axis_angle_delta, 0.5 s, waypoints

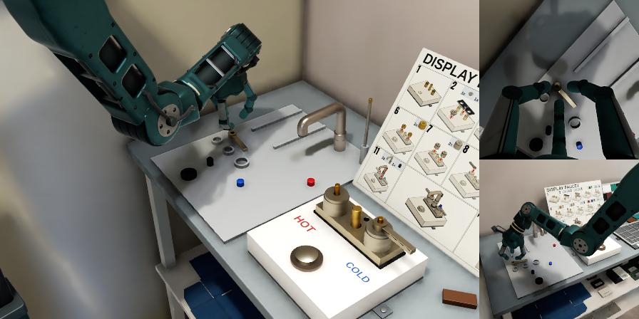R 528 191 56, 23 9 -97, 9 -99 -7, 32, tips 0 -25 152, 21 12 152, -21 12 152. Base. Camera -131 -602 693, 52 61 -59, 74 -67 -4

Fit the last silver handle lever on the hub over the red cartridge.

position: -0.1 0.1 -2.8; rotation: -0.28 0.87 -0.39 15.6; gripper: 3.2; thumb: 0.0 0.0 0.0; index: 0.0 0.0 0.0; middle: 0.0 0.0 0.0
base: 0.0 0.0 0.0
